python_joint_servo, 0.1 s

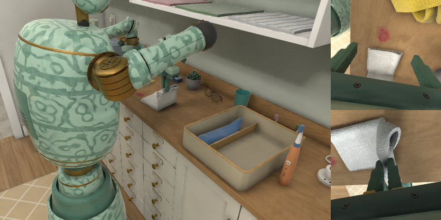R joints 118 8 -113 97 -95 77 53, 445 17 99, 0 4 -100, 14 -99 -4, 8. L joints 65 59 -45 122 133 -122 14, 422 241 131, 0 -25 -97, 100 8 -2, 100. Torso joints 276. Base. Camera -200 -855 600, 52 70 -49, 81 -58 3
right.servo_j([2.067, 0.132, -1.980, 1.699, -1.652, 1.350, 0.921])
right.gripper.move(0.008)
left.servo_j([1.142, 1.026, -0.792, 2.129, 2.316, -2.136, 0.242])
left.gripper.move(0.100)
torso.move(0.276)
base.move(0.000, 0.000, 0.000)

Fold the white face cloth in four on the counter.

right.servo_j([2.076, 0.044, -1.981, 1.630, -1.640, 1.400, 0.914])
right.gripper.move(0.006)
